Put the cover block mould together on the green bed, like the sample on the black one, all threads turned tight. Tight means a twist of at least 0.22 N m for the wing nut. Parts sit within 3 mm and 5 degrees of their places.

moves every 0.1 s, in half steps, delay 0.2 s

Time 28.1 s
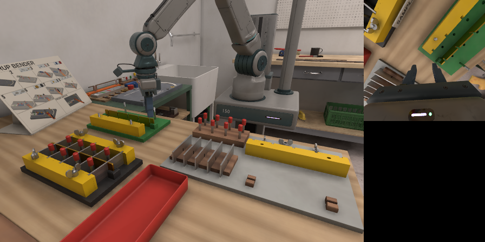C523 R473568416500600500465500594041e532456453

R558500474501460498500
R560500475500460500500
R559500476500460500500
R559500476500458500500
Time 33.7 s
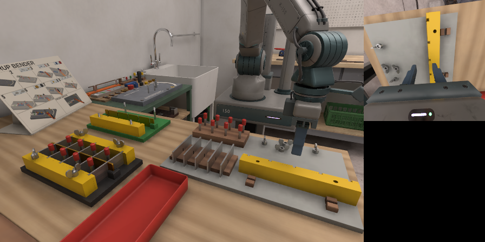C523 R568571354501600500450501414041e553463426

R494532487
R499522497
R499510502
hold
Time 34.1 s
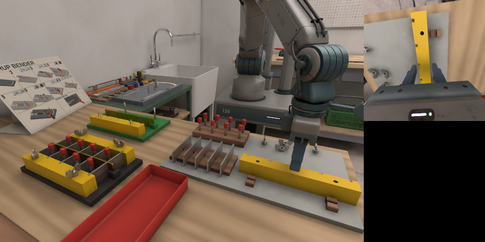C523 R567577350500600500449500414041e552468421

hold
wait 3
R503512499
R504524501
R503534502
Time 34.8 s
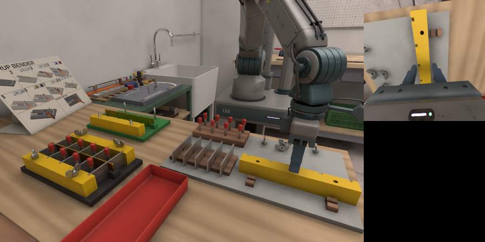C523 R566577350500600500449500414041e552468421

R502532501
R500522500
hold
hold
